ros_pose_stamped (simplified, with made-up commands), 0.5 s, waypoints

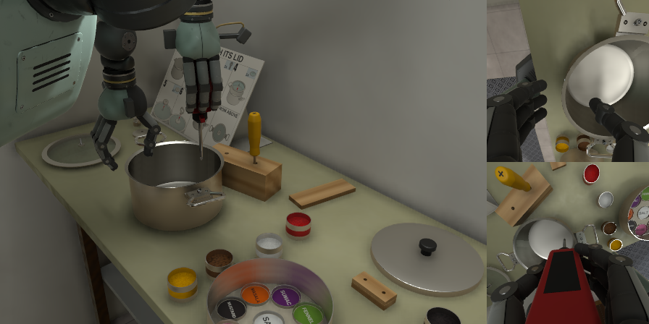R 415 -134 280, 0 0 -100, -81 -59 0, 36, tips 0 -32 144, 23 18 147, 0 22 147, -23 19 146. L 383 15 157, 1 1 -100, 75 -66 0, 60, tips 0 40 145, 23 -38 147, 0 -38 147, -23 -38 147. Base. Camera -328 -488 588, 83 30 -47, 34 -94 0
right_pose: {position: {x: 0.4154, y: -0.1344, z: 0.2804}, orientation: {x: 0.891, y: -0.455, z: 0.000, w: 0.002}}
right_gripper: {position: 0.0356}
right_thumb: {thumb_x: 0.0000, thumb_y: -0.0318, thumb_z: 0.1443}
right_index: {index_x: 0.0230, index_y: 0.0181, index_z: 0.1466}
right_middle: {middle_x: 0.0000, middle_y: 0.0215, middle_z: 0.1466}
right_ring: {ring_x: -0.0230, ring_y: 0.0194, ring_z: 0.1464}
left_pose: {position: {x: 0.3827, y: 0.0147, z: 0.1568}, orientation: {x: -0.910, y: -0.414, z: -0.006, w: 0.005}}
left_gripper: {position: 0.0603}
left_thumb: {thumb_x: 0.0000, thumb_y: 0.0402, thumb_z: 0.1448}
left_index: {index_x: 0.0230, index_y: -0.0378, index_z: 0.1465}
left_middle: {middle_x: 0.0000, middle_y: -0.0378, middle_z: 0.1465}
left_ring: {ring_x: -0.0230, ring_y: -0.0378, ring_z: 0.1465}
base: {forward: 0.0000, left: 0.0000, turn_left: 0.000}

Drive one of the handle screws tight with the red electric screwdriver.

right_pose: {position: {x: 0.3704, y: -0.1410, z: 0.2697}, orientation: {x: 0.935, y: -0.354, z: -0.004, w: 0.005}}
right_gripper: {position: 0.0208}
right_thumb: {thumb_x: 0.0000, thumb_y: -0.0026, thumb_z: 0.1342}
right_index: {index_x: 0.0230, index_y: -0.0004, index_z: 0.1395}
right_middle: {middle_x: 0.0000, middle_y: 0.0009, middle_z: 0.1394}
right_ring: {ring_x: -0.0230, ring_y: 0.0011, ring_z: 0.1400}
left_pose: {position: {x: 0.3825, y: 0.0156, z: 0.1562}, orientation: {x: -0.909, y: -0.416, z: -0.006, w: 0.003}}
left_gripper: {position: 0.0598}
left_thumb: {thumb_x: 0.0000, thumb_y: 0.0394, thumb_z: 0.1448}
left_index: {index_x: 0.0230, index_y: -0.0376, index_z: 0.1469}
left_middle: {middle_x: 0.0000, middle_y: -0.0376, middle_z: 0.1469}
left_ring: {ring_x: -0.0230, ring_y: -0.0376, ring_z: 0.1469}
base: {forward: 0.0002, left: 0.0002, turn_left: 0.000}
